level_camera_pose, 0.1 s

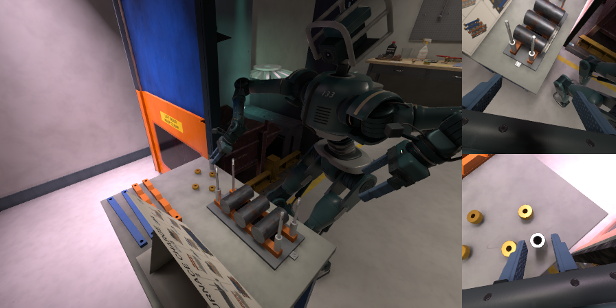R -104 590 911, -62 77 -13, -20 0 98, 38. L 342 346 418, -48 83 28, 51 0 86, 110. Base. Camera 1369, -1 52 85, 100 2 0
R474648478438577487480500598038 L585587354452583528551500586110 B500500500

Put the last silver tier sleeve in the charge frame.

R471651477438577487480500598000
